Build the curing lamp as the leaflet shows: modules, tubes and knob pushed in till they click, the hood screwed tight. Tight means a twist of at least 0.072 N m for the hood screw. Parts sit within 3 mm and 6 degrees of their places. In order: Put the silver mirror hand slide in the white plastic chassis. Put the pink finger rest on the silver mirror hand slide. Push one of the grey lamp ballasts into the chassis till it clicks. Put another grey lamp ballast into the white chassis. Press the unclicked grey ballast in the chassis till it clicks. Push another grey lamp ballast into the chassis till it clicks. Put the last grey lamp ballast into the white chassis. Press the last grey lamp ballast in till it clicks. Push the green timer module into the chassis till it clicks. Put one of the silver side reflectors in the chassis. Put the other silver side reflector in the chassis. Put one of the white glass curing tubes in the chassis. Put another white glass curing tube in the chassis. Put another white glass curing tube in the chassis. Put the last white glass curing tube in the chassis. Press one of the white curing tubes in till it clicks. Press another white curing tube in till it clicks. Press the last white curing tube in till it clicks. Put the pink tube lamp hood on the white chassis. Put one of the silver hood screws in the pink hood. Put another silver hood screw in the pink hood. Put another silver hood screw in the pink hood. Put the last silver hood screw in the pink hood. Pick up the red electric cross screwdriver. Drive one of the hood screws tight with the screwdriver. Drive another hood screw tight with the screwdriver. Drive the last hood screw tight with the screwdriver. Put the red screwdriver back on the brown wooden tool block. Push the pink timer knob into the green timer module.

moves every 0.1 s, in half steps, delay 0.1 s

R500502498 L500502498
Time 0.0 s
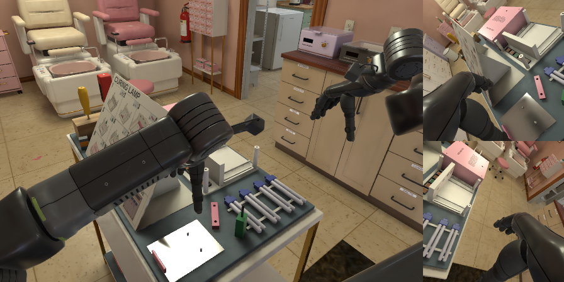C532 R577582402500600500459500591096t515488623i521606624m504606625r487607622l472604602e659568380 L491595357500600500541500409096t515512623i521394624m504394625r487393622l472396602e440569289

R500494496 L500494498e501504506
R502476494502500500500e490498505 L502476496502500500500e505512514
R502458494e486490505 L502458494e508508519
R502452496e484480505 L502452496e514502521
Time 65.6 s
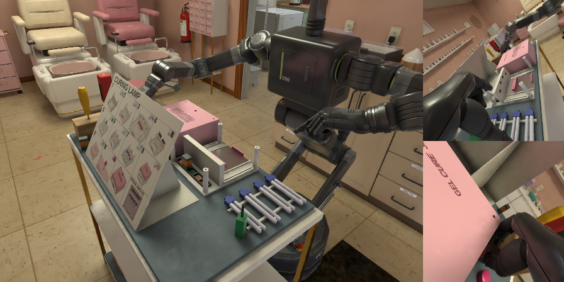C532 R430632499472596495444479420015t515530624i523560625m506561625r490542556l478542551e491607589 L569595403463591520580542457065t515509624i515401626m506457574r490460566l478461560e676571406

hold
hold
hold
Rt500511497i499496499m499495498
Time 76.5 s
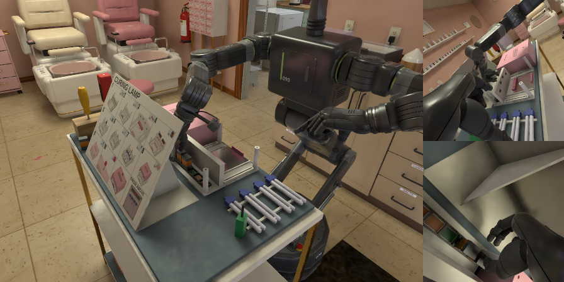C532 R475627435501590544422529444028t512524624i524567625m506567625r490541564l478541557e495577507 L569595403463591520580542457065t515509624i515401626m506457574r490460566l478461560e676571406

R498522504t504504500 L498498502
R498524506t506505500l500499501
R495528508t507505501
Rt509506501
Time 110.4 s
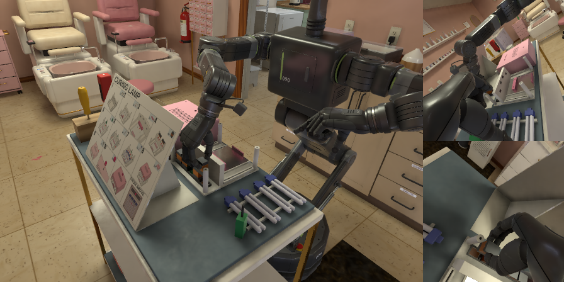C532 R497618411516598511421520442015t514533624i523563625m506563624r490543556l478542551e502564500 L569595403463591520580542457065t515509624i515401626m506457574r490460566l478461560e676571406

hold
Rt503521492i499488495m499487494
R500496504
R499496506
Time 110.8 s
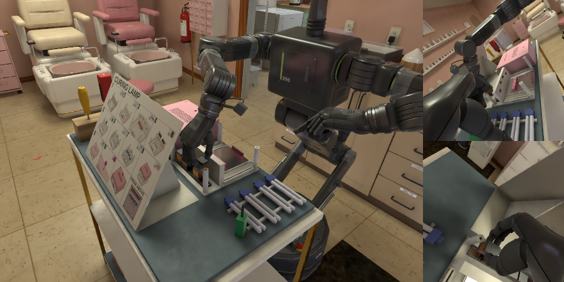C532 R497618411516598511421520442015t514533624i524563625m506563624r490543556l478542551e502564500 L569595403463591520580542457065t515509624i515401626m506457574r490460566l478461560e676571406

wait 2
R500496504
hold
R500498504
R502512502504502496500
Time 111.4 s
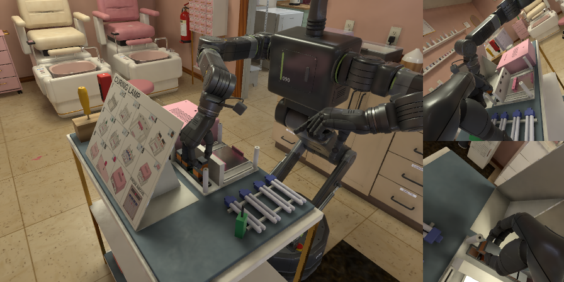C532 R497618412516598511421520442015t515533624i524563625m506563624r490543556l478542551e502564501 L569595403463591520580542457065t515509624i515401626m506457574r490460566l478461560e676571406

R504530502508502495500
R504538502511500493500
R504536502511500493500
R502530504
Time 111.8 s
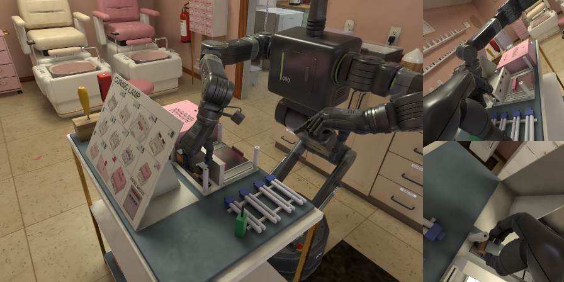C532 R497624412520596517421526444015t515533624i524563625m506563624r490543556l478542551e504567498 L569595403463591520580542457065t515509624i515401626m506457574r490460566l478461560e676571406

R502522502
R500516504500500500500
R500512502
R500506502
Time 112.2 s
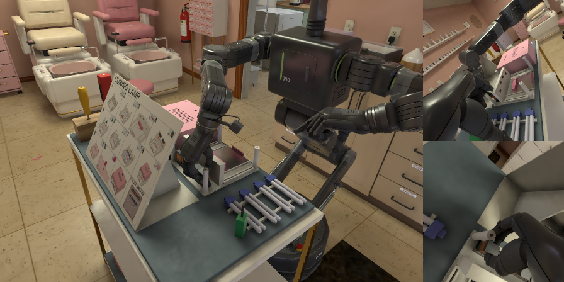C532 R498629412522596519421529445015t515533624i524563625m506563624r490543556l478542551e506570497 L569595403463591520580542457065t515509624i515401626m506457574r490460566l478461560e676571406

hold
hold
R500500504t502517495i498492498m499491496
Rt501506499i499497500m500497499
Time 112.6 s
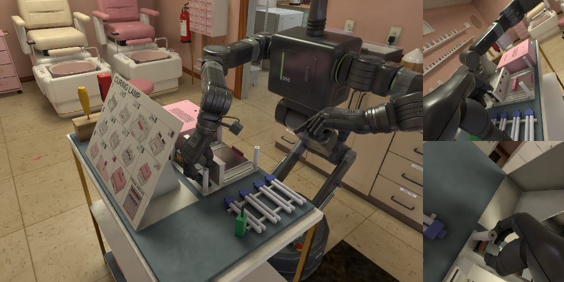C532 R498629412521596519421529445015t515532624i524562624m506563624r490543556l478542551e506571496 L569595403463591520580542457065t515509624i515401626m506457574r490460566l478461560e676571406

Rt500499500i500501500m500501500
hold
Rt500499499i501502499m500502500
Ri500503500m500503500
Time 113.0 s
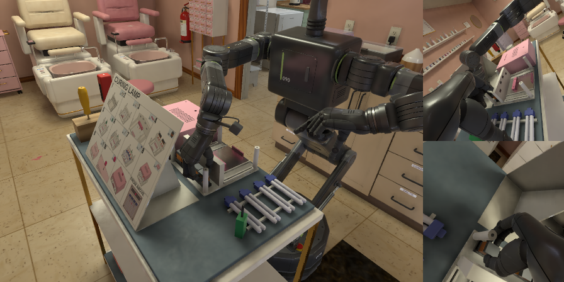C532 R498630412521596519421529445019t514529624i524564625m506564624r490543556l478542551e506571497 L569595403463591520580542457065t515509624i515401626m506457574r490460566l478461560e676571406

Rt500499500i500502500m500502500
Ri500500501m501500500
Ri500499500m500499500
hold
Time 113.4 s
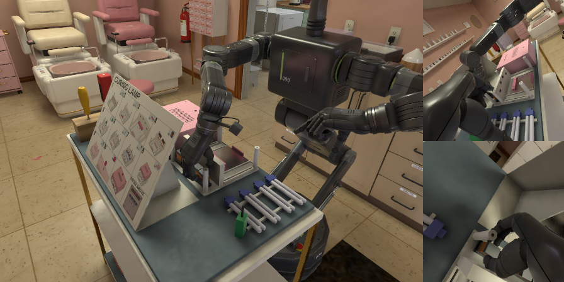C532 R498630412521596519421529445023t514528624i524566625m507566624r490543556l478542551e506571497 L569595403463591520580542457065t515509624i515401626m506457574r490460566l478461560e676571406

R500494502
R500480502
R498466500
R488470495498500506500
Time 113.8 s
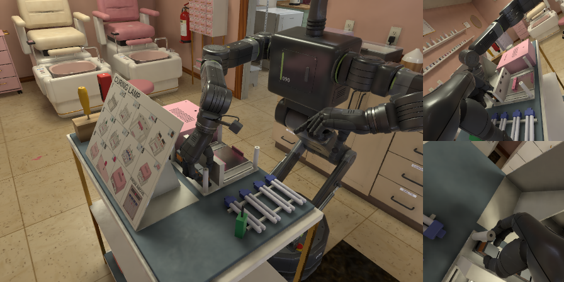C532 R497627412521596519421528445022t514528624i524565625m506565624r490543556l478542551e506570496 L569595403463591520580542457065t515509624i515401626m506457574r490460566l478461560e676571406

R479484488495500510500t500499500m500501500r500499502l500499501
R483500491t501499500i500501500r500498504l500499504
R492510497498500502500i500502501m500502501r500499503l501498506
R498514502t501499500r500499506
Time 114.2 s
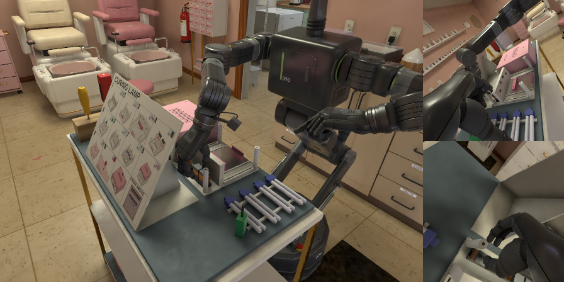C532 R494626410518597517420524445023t515527624i524565625m506566624r490541559l478540553e507569495 L569595403463591520580542457065t515509624i515401626m506457574r490460566l478461560e676571406

R498514504l500500502
R500516504r500500503l500500502
R500522502t500501500r500500502
R498524502t499503500r500500502
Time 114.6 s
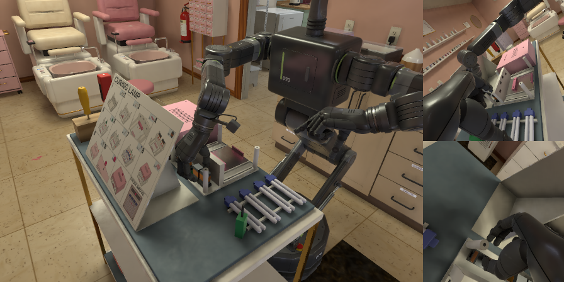C532 R494627409518597517420524444029t515523624i524567626m506567625r490541564l478540557e508570495 L569595403463591520580542457065t515509624i515401626m506457574r490460566l478461560e676571406

R498528502t500506500l501500501
R498530502t500508500
R498530502t501511499
R498530502t501513499
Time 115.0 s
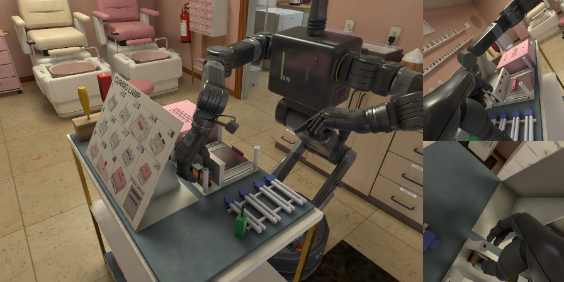C532 R494627409519597517421525445034t514518625i524567626m506567625r490541565l479539559e509571494 L570595403463591520580542457065t515509624i515401626m506457574r490460566l478461560e676571406

Rt501515499
R498530504t502516498
Rt502517498
Rt502518497
Rt503519497
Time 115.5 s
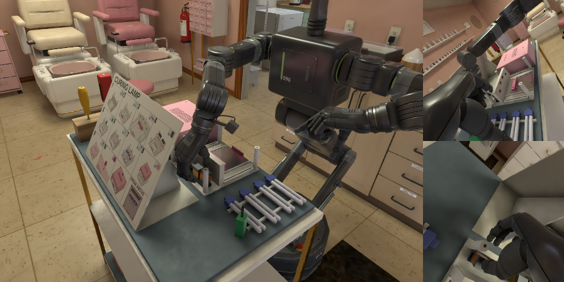C532 R494627409519597517421526445032t514520625i524567626m506567625r490541565l479539559e509571494 L570595403463591520580542457065t515509624i515401626m506457574r490460566l478461560e676571406

Rt503520496
Rt503521496
R498532504t503521496
Rt503522496
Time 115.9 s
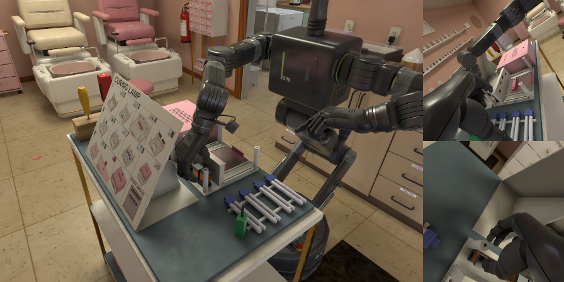C532 R494627409520597517421526444030t514522625i524567626m506567625r490541565l479539559e509571494 L570594403463591520580542457065t515509624i515401626m506457574r490460566l478461560e676571406

R498534506t504522495
R499534506
R499534506t504521495
hold
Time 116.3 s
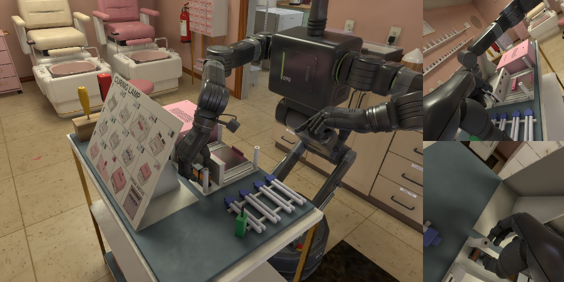C532 R495627410519597517421526444025t514527624i524567626m506567625r490541565l479539559e508571495 L570594403463591520580542457065t515509624i515401626m506457574r490460566l478461560e676571406

R492536499
R490536497
R490536497
R490536497t504516496
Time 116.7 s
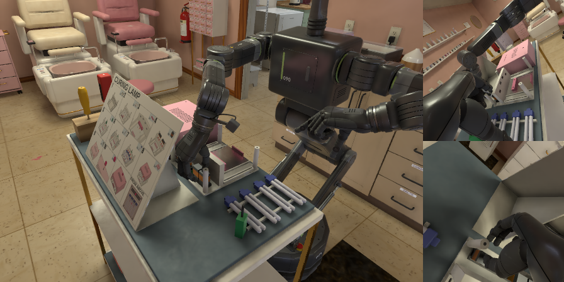C532 R494627410519597517421525444024t514528624i524567626m506567625r490541565l479539559e509571494 L570594403463591520580542457065t515509624i515401626m506457574r490460566l478461560e676571406

R490536497
R490536497t504517496
R490536497
hold
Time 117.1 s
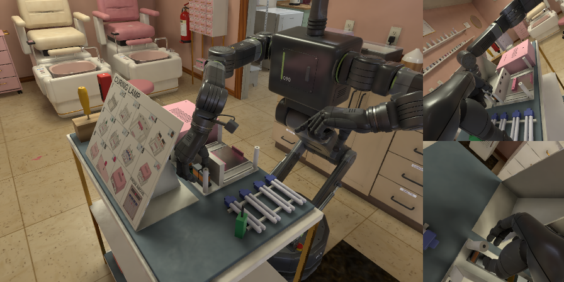C532 R493627409519597517421526444027t514525624i524567626m506567625r490541565l479539559e510572493 L570594403463591520580542457065t515509624i515401626m506457574r490460566l478461560e676571406

R496534502
R500534504
Rt505520495
Rt505520495
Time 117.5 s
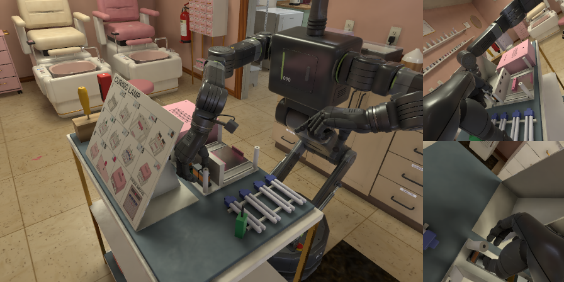C532 R494627409519597517421526444026t514526624i524567626m506567625r490541565l479539559e510571493 L570594403463591520580542457065t515509624i515401626m506457574r490460566l478461560e676571406

hold
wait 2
Li501496499m500500505
Lt500501500i504495499m499495523
Lt500503499i506494499m499473543
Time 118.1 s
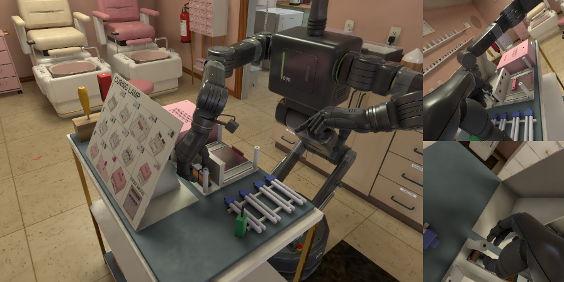C532 R494627409519597517421526444026t514526624i524567626m506567625r490541565l479539559e509571494 L570594403463591520580542457065t515509624i516401626m506457575r490460566l478461560e676571406

Rt505519496 Lt500503499i507496499m500448543
Lm501446524
Rt506519496 Lm501467505
Lm501484500
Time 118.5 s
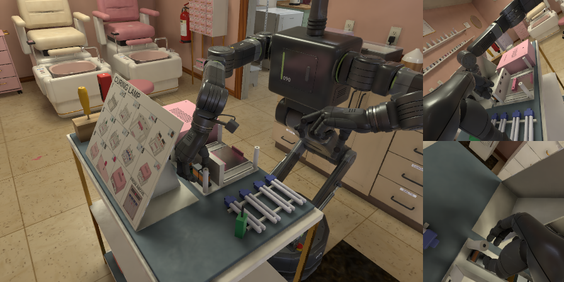C532 R494627409519597517421526444026t514526624i524567626m506567625r490541565l479539559e509571494 L570594403463591520580542457094t515512623i523396625m505409626r490460566l478461560e676571406

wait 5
Rt506518496
hold
hold
hold
hold
R500518504t505514497i500504500m500504500 L475508482502480494500t500490502i500505501m500506500
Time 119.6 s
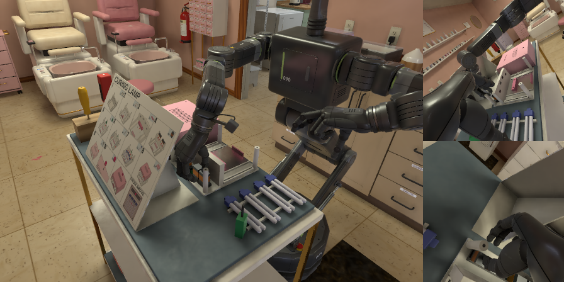C532 R494627409519597517421526444026t515526625i524567626m506567625r490541565l479539559e509571494 L570594403463591520580542457096t515512623i524396625m506393625r490460566l478461560e676571406

R503498506t505513497l500500501 L457516466505458486500t500485502i500511501m500512500
R501472508498500506500t505510497 L445520457505446484500t500486501i500509500m500511500
R499442514496498504500t504506498r500499501 L445518457506442482500t500490500i500505499m500511500
R499412532492492503500t498491502 L447516459504440482500t500492499i500506499m500512500
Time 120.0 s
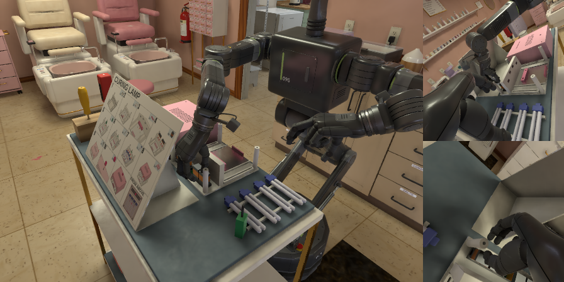C532 R494624410518597517421524444019t520537622i524571626m506571625r490541565l479539559e505568497 L562598396466593513592536483076t515497625i523408626m506405625r490460566l478461560e672571403

R502402552490484503500t495487503 L447518461503438484500t500490500i500509500m500512500e456492472
R498402566488480505500t496488502 L445518459503440484500t500489500i500510500m500512500e446488469
R498410574488478505500 L443518457503440484500t500491500i500510500m500511500e435482466
R497426586486474505500t499497500 L444520455503438484500t500498500i500509500m500505500e424486468
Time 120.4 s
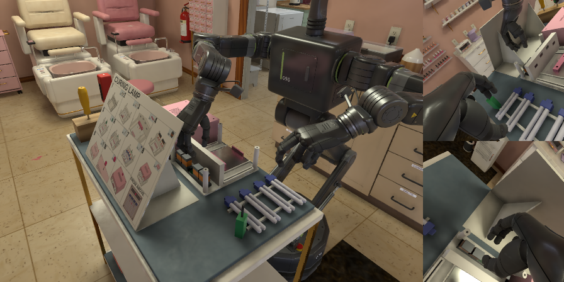C532 R494607418514598512426518436030t516526624i524571626m506571625r490540566l479539560e496560508 L552602388473596505595525519054t515486625i523417626m506419626r490460566l478461560e665570399

R498444598482470504500 L446518455503440484500t500498500i500505500m500503500
R497466612480466504500 L446518455504440482500i500501499m500502499
R498484618479462506500 L444518453504438482500t500491499i500503499m500505499r500500498l501499498
R496496620479462506500 L444520455504440482500t500499500i500502500m500501500r500499500l501500500
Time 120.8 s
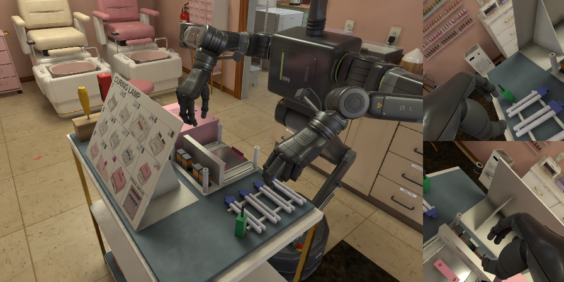C532 R493595437508600501440505420033t515523624i524571626m506571625r490540566l479539560e482558533 L541606378484599500581513557043t515482625i523425626m506425625r490460566l478461560e648567392

R496500620479462506500 L446520455504440482500t500501500i500501501r500500501
R496500620479462506500 L453518460503446484500t500503500i500499500r500500501l500500501e394488497
R498500618479462506500e511532659 L461514467501456488500m500499500e405486504
R498500620479462506500e528528665 L478508480501472492500
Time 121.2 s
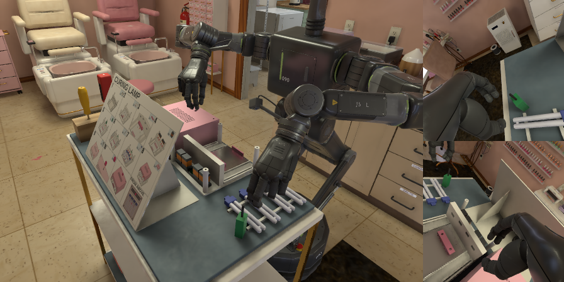C532 R492595464503599486466487407033t515523624i524571626m506571625r490540566l479539560e478567573 L530611368498600500549501587040t515481624i523426625m506426625r490460566l479461560e621564390

R496498618477462506500
R496502620479462506500
R494500618479462506500
R495502612480464504500 L500498500
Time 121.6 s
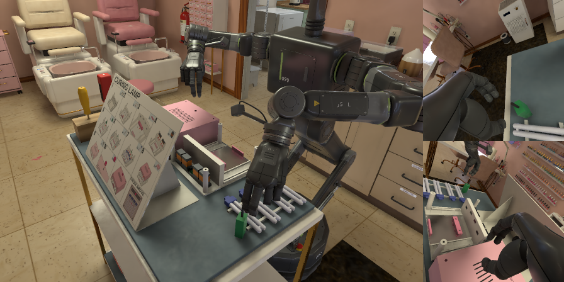C532 R491594485503596473490474404033t515523624i524571626m506571625r490540566l479539560e486571597 L528612366500600500542500591040t515481624i523425625m506426625r490460566l479461560e618564391

R493502606480466504500
R493500588484472505500
R494498566486478503500
R497498536492488501500
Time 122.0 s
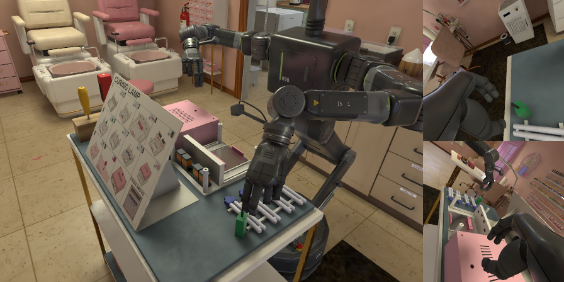C532 R490595506507592461513461409033t515523624i524571626m506571625r490540566l479539560e502571619 L527612366500600500542500591041t515481624i523425625m506426625r490460566l479461560e618564391

hold
R500498500500498500500
R500498500
hold
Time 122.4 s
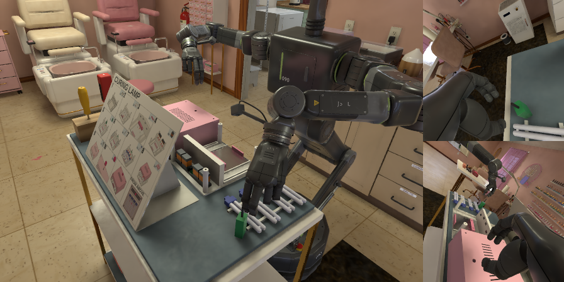C532 R490595510508591458518458411033t515523624i524571626m506571625r490540566l479539560e506570622 L527612366500600500542500591041t515481624i523425625m506426625r490460566l479461560e618564391

hold
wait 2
R502500498 L502498498
R504500496 L504498496
R504500498
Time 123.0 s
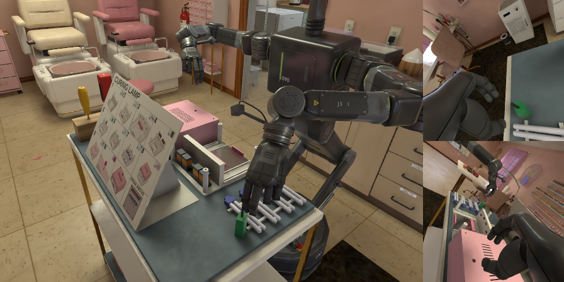C532 R490595510508591458518458411033t515523624i524571626m506571625r490540566l479539560e506571622 L527612366500600500542500591041t515481624i523425625m506426625r490460566l479461560e618564391

hold
hold
L481504510
L464512519
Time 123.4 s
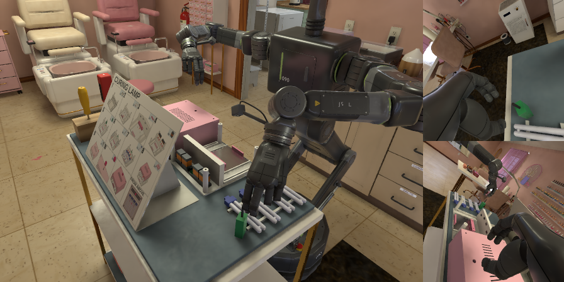C532 R490595510508591458518458411033t515523624i524571626m506571625r490540566l479539560e506571622 L528612366500600500542500591041t515481624i523425625m506426625r490460566l479461560e618564390

L466524517
L483536509
L496544504
L502546500
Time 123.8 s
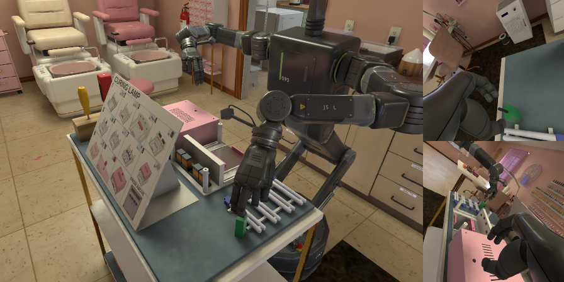C532 R490595510509591458518458411033t515523624i524571626m506571625r490540566l479539560e506571622 L522616369500600500542500591041t515481624i523425625m506426625r490460566l479461560e612566391

L504540498
L504538500e498510500
L502522500
hold
